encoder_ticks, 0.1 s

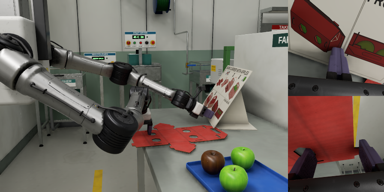R joints 55 16 -74 99 62 -84 -15, 451 49 868, -1 28 -96, -100 -2 0, 83. L joints 75 14 -104 43 20 -26 -94, 826 171 892, 88 -2 -47, -2 -100 1, 0. Torso joints 343. Base. Camera 336 -967 1209, 14 97 -18, 99 -14 -2
2673,2226,1208,3177,2750,1089,1878,83,2899,2212,867,2540,2274,1749,977,0,343,0,0,2048

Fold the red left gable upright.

2667,2229,1207,3186,2760,1078,1895,80,2892,2202,871,2508,2254,1755,987,0,342,0,0,2048
